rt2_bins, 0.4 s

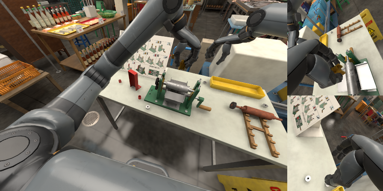R 691 -228 1039, 0 0 -100, 82 57 0, 52, tips 17 12 123, 27 81 125, 6 81 125, -16 81 121. L 521 -52 1083, -1 1 -100, -17 98 1, 19, tips 17 -28 123, 25 -64 125, 6 -64 124, -14 -61 121. Base. Head 14 50. Camera 125 19 1310, 62 16 -77, 25 -97 0

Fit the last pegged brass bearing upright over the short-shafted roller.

0 128 128 128 128 128 128 115 128 128 128 128 128 128 128 128 128 128 128 128 128 65 150 127 129 74 243 128 128 128 128 129 128 128 128 128 128 128 128 128 128 128 128 128
